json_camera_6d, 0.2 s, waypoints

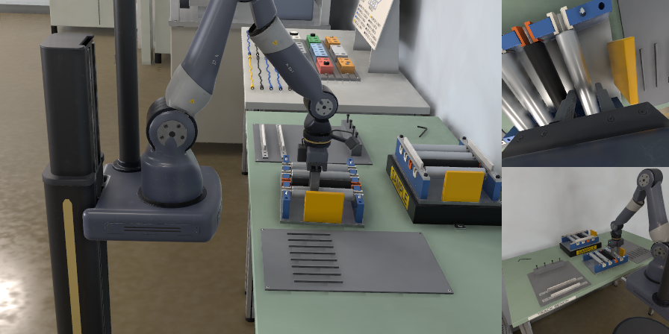R 152 55 1644, -4 92 40, -4 39 -92, 39. Base. Camera 756, 4 -92 -40
{"arm": {"position": [0.152, 0.055, 1.644], "rotation": [0.998, 0.051, -0.024, -0.042, 0.394, -0.918], "gripper": 0.039}, "base": [0.000, 0.000, 0.000]}

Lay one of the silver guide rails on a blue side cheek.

{"arm": {"position": [0.154, 0.029, 1.632], "rotation": [0.998, 0.052, -0.023, -0.042, 0.394, -0.918], "gripper": 0.039}, "base": [0.000, 0.000, 0.000]}
